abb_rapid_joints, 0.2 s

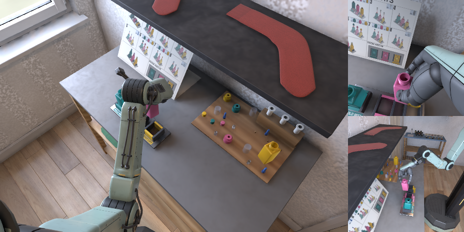R joints -47 15 111 -7 -89 48, 471 435 157, -13 38 -92, 99 9 -11, 24, tips 19 26 149, 20 84 150, 8 54 76, -14 51 67. Torso joints 694. Base. Camera 237 -91 888, 30 46 -83, 83 -56 -1
MoveAbsJ [-46.8,14.7,111.1,-6.6,-89.1,48.4], vmax, fine, tool0;
g_MoveTo 23.7;
Set_thumb [19.1,26.4,148.6];
Set_index [19.7,84.4,150.0];
Set_middle [8.2,53.8,75.8];
Set_ring [-13.5,50.8,67.4];
Set_torso [694.1];
Set_base [0.0,0.0,0.0];

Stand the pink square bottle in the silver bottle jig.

MoveAbsJ [-50.5,14.7,110.1,-5.1,-88.8,48.0], vmax, fine, tool0;
g_MoveTo 8.6;
Set_thumb [19.7,37.3,146.7];
Set_index [21.2,73.6,148.0];
Set_middle [8.2,53.9,75.7];
Set_ring [-13.5,50.9,67.3];
